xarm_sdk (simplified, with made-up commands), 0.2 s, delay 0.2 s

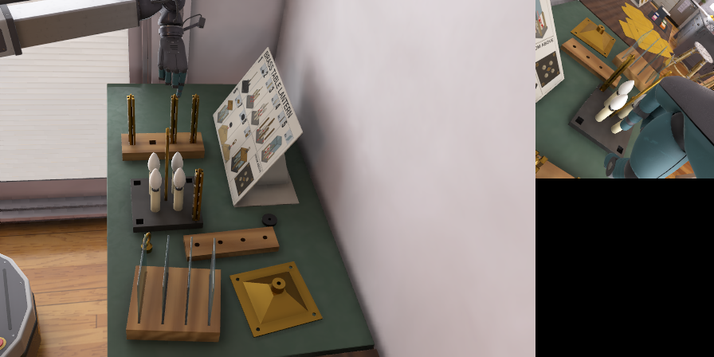R 793 -19 1045, 0 -1 -100, -17 -98 1, 16, tips 15 23 122, 15 72 123, 6 37 87, -9 31 78, -18 32 70. Base. Camera 410 -1237 1906, 38 64 -67, 91 -39 15
arm.set_servo_cartesian([792.9, -18.7, 1045.0, 179.6, -0.2, -9.9])
arm.set_gripper_position(144)
arm.move_thumb(14.9, 23.4, 122.0)
arm.move_index(14.8, 71.8, 123.2)
arm.move_middle(6.3, 36.5, 86.7)
arm.move_ring(-8.8, 31.4, 78.3)
arm.move_little(-18.5, 32.2, 70.3)
base.move(0.0, 0.0, 0.0)

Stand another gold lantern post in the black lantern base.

arm.set_servo_cartesian([797.6, 26.0, 1014.5, 179.9, -0.1, -9.9])
arm.set_gripper_position(143)
arm.move_thumb(15.0, 23.5, 122.1)
arm.move_index(14.8, 72.0, 123.4)
arm.move_middle(5.7, 36.7, 86.7)
arm.move_ring(-9.2, 31.4, 77.3)
arm.move_little(-17.6, 32.2, 71.0)
base.move(0.0, 0.1, 0.0)
